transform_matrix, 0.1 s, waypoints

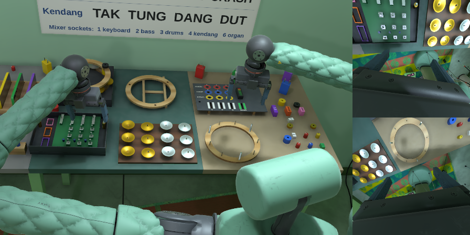R 640 48 282, 0 0 -100, 0 -100 0, 110. L 526 587 192, 1 -16 -99, -5 -99 16, 110. Base. Camera -487 271 1166, 74 1 -67, 10 -99 10
right matrix: 1.000 0.000 -0.002 0.640 0.000 -1.000 -0.001 0.048 -0.002 0.001 -1.000 0.282; gripper: 0.110
left matrix: 0.999 -0.047 0.010 0.526 -0.045 -0.986 -0.161 0.587 0.017 0.160 -0.987 0.192; gripper: 0.110
base: 0.000 0.000 0.000

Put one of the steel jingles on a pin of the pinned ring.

right matrix: 1.000 0.000 -0.001 0.640 0.000 -1.000 -0.001 0.048 -0.001 0.001 -1.000 0.282
left matrix: 0.994 -0.112 0.002 0.536 -0.109 -0.972 -0.206 0.556 0.025 0.205 -0.979 0.170
base: 0.000 0.000 0.001
